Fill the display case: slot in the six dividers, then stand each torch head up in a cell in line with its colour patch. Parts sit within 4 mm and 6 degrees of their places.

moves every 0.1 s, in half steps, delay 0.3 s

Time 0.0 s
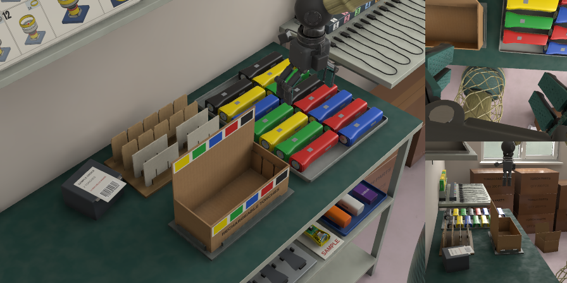C544 R551752557500600501585500552112e651632531

hold
B503500506
B511500521
R496502500 B519501538
B524501549
B525501548
B520501539
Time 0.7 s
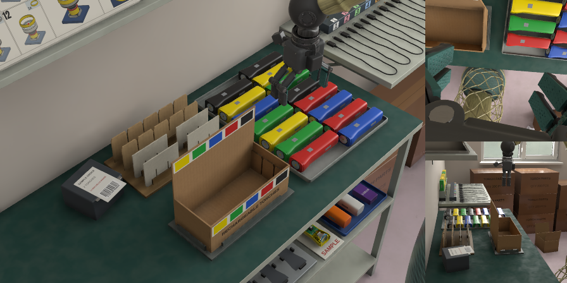C544 R545751556499600501583500556112e647632533

B511500522
hold
R506496499
hold
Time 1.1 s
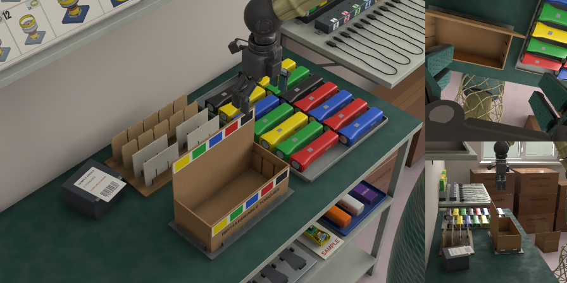C544 R522752550500600500575499566112e626632541

hold
hold
hold
hold
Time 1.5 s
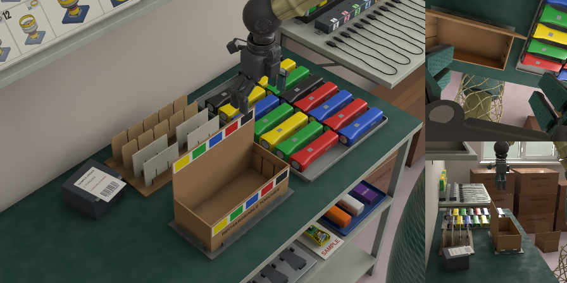C544 R522752550500600501575500566112e625632542

hold
hold
Re507508521
Re516522548
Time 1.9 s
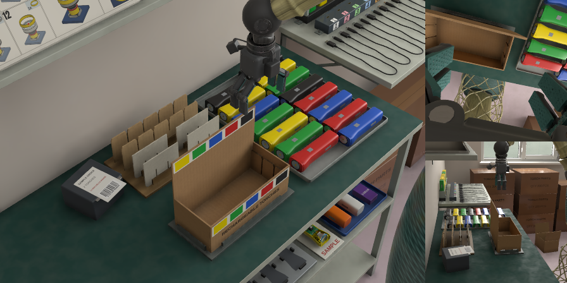C544 R522752550500600501575500566112e625632542

Re520532564
Re521536568
Re520540569
Re517542568
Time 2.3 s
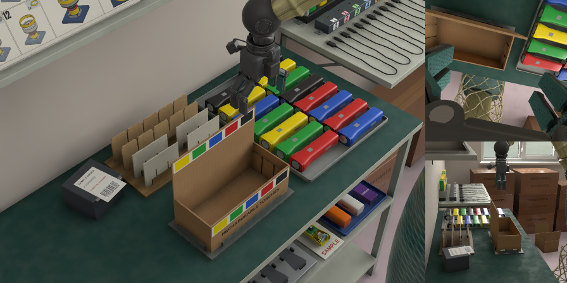C544 R522752550500600501575499566112e626634546

Re516546566
R500500500e515550564
Re512554563
Re511554562
